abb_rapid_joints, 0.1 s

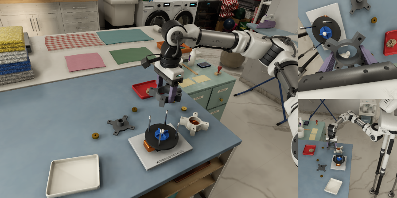R joints 39 101 -79 111 -76 97 -20, 669 135 178, 0 -1 -100, 100 5 0, 69. Torso joints 678. Base. Camera 189 476 582, 70 -40 -60, -45 -89 7
MoveAbsJ [39.2,101.0,-79.0,110.8,-75.7,96.6,-19.7], vmax, fine, tool0;
g_MoveTo 69.0;
Set_torso [677.6];
Set_base [0.0,0.0,0.0];

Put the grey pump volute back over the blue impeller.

MoveAbsJ [37.7,101.9,-77.6,117.6,-73.2,95.3,-11.0], vmax, fine, tool0;
g_MoveTo 59.1;
Set_base [-0.1,0.1,0.0];
